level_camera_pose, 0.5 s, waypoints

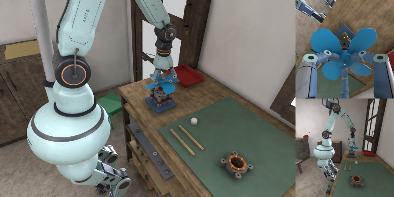R 78 517 768, 0 100 0, 73 0 69, 33, tips 0 -24 133, 21 13 133, -21 12 133. Base. Camera 666, 1 63 77, 100 -1 0
R520629442500600500573500569033t500500500i500500500m500500500 B500500500

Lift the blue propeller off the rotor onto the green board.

R522614440500600500570500571018t500507496i492495495m508495495
